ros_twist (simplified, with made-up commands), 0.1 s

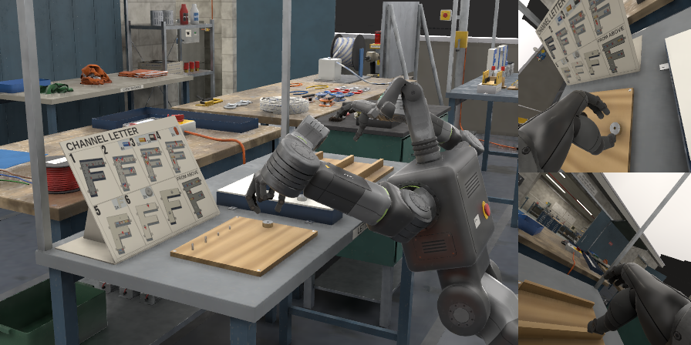R 480 -396 161, 60 -22 -77, 72 -26 64, 86, tips 15 -4 124, 21 98 125, 4 97 125, -13 98 122, -27 94 107. L 456 217 52, 0 0 -100, -82 -57 -1, 38, tips 15 -21 124, 24 -73 126, 6 -73 125, -10 -41 66, -21 -39 60. Base. Camera -293 1635 566, 46 -85 -25, -88 -48 1

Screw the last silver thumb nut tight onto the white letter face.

right_twist: {linear: {x: 0.000, y: 0.000, z: 0.000}, angular: {x: 0.00, y: 0.00, z: 0.00}}
right_gripper: {position: 0.086}
right_thumb: {thumb_x: 0.000, thumb_y: 0.000, thumb_z: 0.000}
right_index: {index_x: 0.000, index_y: 0.000, index_z: 0.000}
right_middle: {middle_x: 0.000, middle_y: 0.000, middle_z: 0.000}
right_ring: {ring_x: 0.000, ring_y: 0.000, ring_z: 0.000}
right_little: {little_x: 0.000, little_y: 0.000, little_z: 0.000}
left_twist: {linear: {x: -0.004, y: 0.012, z: -0.081}, angular: {x: 0.00, y: 0.00, z: 0.00}}
left_gripper: {position: 0.038}
left_thumb: {thumb_x: 0.000, thumb_y: 0.000, thumb_z: 0.000}
left_index: {index_x: 0.000, index_y: 0.000, index_z: 0.000}
left_middle: {middle_x: 0.000, middle_y: 0.000, middle_z: 0.000}
left_ring: {ring_x: 0.000, ring_y: 0.000, ring_z: 0.000}
left_little: {little_x: 0.000, little_y: 0.000, little_z: 0.000}
cmd_vel: {linear: {x: 0.000, y: 0.000}, angular: {z: 0.00}}
